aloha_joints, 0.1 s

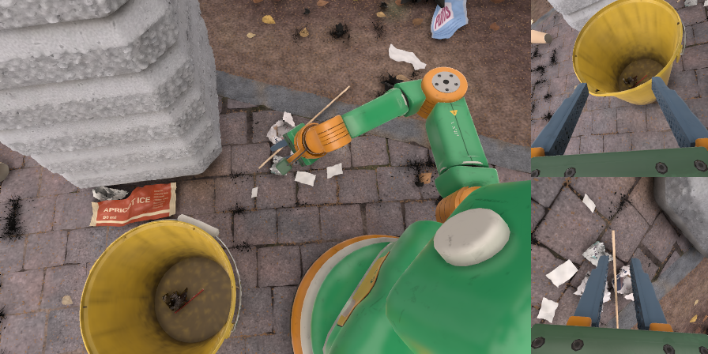R joints 91 57 -96 121 -118 71 -7, 426 -172 156, 48 5 -88, 86 -25 46, 27. L joints 101 123 -55 112 132 -90 131, 256 328 364, 67 -39 -63, -68 -68 -29, 80. Torso joints 16. Camera 227 98 846, 25 -27 -93, -79 -62 -4
[1.765, 2.148, -0.953, 1.947, 2.302, -1.569, 2.285, 1.00, 1.585, 0.998, -1.672, 2.107, -2.059, 1.239, -0.128, 0.33, 0.016]

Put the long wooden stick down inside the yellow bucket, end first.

[1.765, 2.148, -0.954, 1.949, 2.301, -1.568, 2.286, 1.00, 1.507, 1.070, -1.778, 2.037, -2.208, 1.097, -0.208, 0.33, 0.016]
